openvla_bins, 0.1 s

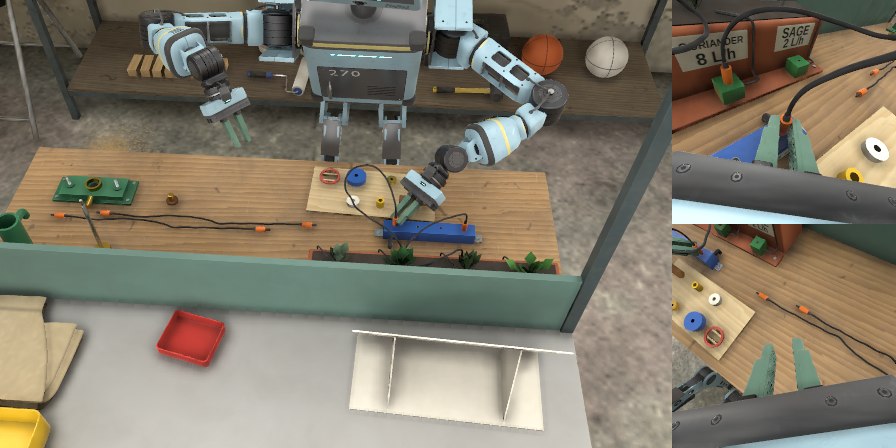R -242 -215 1722, 38 86 35, -76 50 -41, 21. L 162 -16 1754, -67 75 0, -65 -58 49, 12. Base. Camera 1398, -1 -64 -77

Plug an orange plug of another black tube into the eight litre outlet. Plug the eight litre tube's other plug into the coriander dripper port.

128 128 128 128 128 128 48 128 128 128 128 128 128 1 128 128 128
